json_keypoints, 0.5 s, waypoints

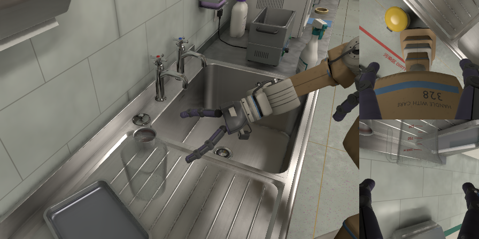R 512 -287 1093, 88 -22 -43, 24 97 -1, 126, tips 0 -79 143, 0 79 144. L 283 -25 1237, 0 0 -100, 0 -100 0, 126, tips 0 75 146, 0 -74 147. Camera 689 201 1560, -24 -74 -63, -95 31 -1
{"right": {"points": [406.6, -260.4, 1143.8, 494.2, -357.8, 1093.0, 529.5, -216.0, 1092.3], "thumb": [0.0, -79.4, 143.1], "index": [0.0, 79.1, 143.9]}, "left": {"points": [283.1, -25.2, 1356.6, 282.8, -97.9, 1236.4, 282.9, 48.2, 1236.8], "thumb": [0.0, 74.6, 146.0], "index": [0.0, -74.1, 146.5]}}

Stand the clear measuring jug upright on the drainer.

{"done": true}
